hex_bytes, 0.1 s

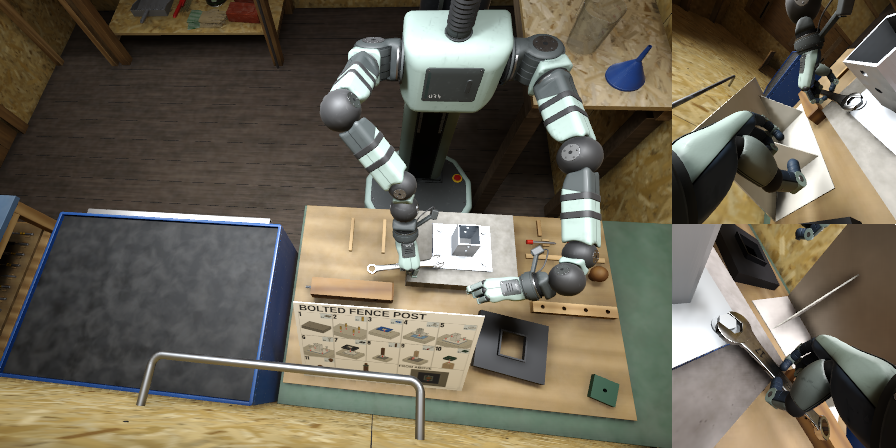R 111 1050 305, -2 100 -2, 12 -1 -99, 7, tips 15 25 91, 15 50 93, 5 38 53, -8 36 47. L 267 975 209, -34 94 -2, 94 34 6, 19, tips 14 -17 91, 14 -62 92, 5 -36 62, -8 -34 55. Base. Camera 1136, -8 92 39, 100 9 0

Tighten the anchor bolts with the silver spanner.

7FC7C47FB8087FC8C0FFF800800800800800800800800800800800800800800800800800800C38800800800800800800800800800800800800800800800
